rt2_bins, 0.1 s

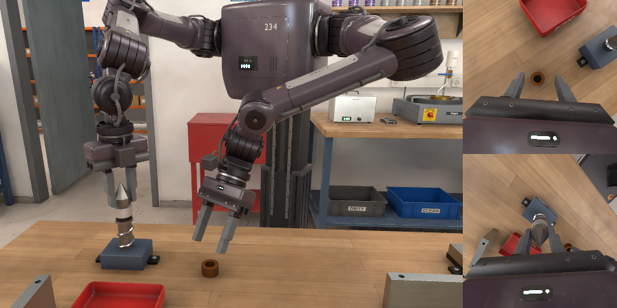R 582 -85 147, 0 0 -100, -96 29 0, 32. L 522 88 69, 49 -10 -87, -21 -98 0, 58. Base. Camera 1011 428 419, -83 -49 -27, -51 86 0

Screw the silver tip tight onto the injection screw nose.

0 128 128 128 127 128 86 205 128 128 128 128 128 128 121 128 128 128
